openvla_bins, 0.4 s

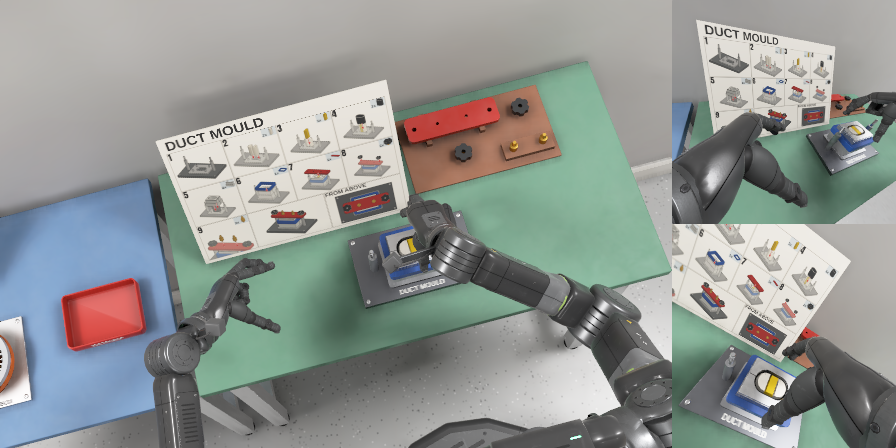R 145 26 1607, -4 35 93, -23 -91 33, 95, tips 14 -8 124, 23 101 126, 6 102 126, -10 43 57, -22 41 52. L -118 129 1567, 79 9 60, 16 92 -35, 96, tips 15 11 123, 24 -102 125, 6 -105 125, -10 -40 66, -21 -39 59. Base. Camera 1641, -10 -34 -94

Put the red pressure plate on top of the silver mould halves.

144 55 148 132 143 130 255 128 127 128 129 130 127 128 128 128 128 128 133 129 126 132 128 128 128 128 128 128 254 128 128 128 128 128 128 128 128 128 128 128 128 128 128 128 128 128 128
